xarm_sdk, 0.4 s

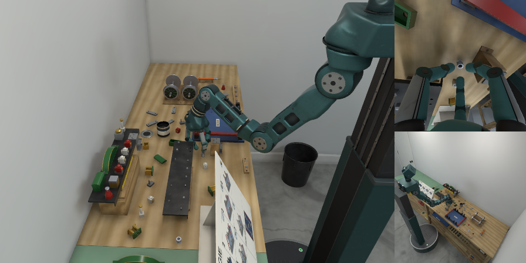R 457 -222 46, -19 13 -97, -96 17 21, 26, tips 0 -22 153, 18 11 152, -18 11 152. Base. Camera 458 806 854, 1 -81 -58, -100 -2 1
arm.set_servo_cartesian([456.6, -222.2, 46.5, 168.0, 5.4, -101.2])
arm.set_gripper_position(152)
arm.move_thumb(0.0, -21.8, 152.6)
arm.move_index(18.5, 10.7, 152.3)
arm.move_middle(-18.5, 10.7, 152.2)
base.move(0.0, 0.0, 0.0)

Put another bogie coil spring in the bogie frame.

arm.set_servo_cartesian([452.2, -218.8, 21.7, 168.1, 5.4, -101.2])
arm.set_gripper_position(151)
arm.move_thumb(0.0, -21.8, 152.4)
arm.move_index(18.9, 10.7, 152.4)
arm.move_middle(-18.6, 11.2, 152.4)
